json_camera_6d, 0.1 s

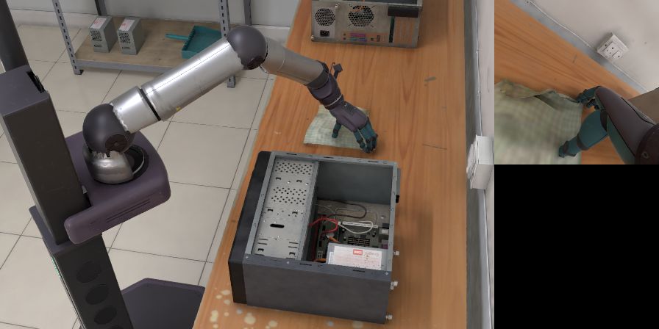R 305 -72 1838, 8 73 68, 88 27 -39, 96, tips 15 -11 123, 21 99 126, 4 102 125, -13 98 122, -27 96 107. Camera 1252, -7 -72 -69
{"arm": {"position": [0.305, -0.072, 1.838], "rotation": [0.462, -0.633, 0.621, 0.884, 0.266, -0.385], "gripper": 0.096, "thumb": [0.015, -0.011, 0.123], "index": [0.021, 0.099, 0.126], "middle": [0.004, 0.102, 0.125], "ring": [-0.013, 0.098, 0.122], "little": [-0.027, 0.096, 0.107]}}

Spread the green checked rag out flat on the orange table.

{"arm": {"position": [0.310, -0.069, 1.837], "rotation": [0.460, -0.634, 0.622, 0.885, 0.266, -0.382], "gripper": 0.096, "thumb": [0.015, -0.014, 0.123], "index": [0.021, 0.104, 0.125], "middle": [0.004, 0.112, 0.123], "ring": [-0.013, 0.105, 0.121], "little": [-0.027, 0.103, 0.104]}}
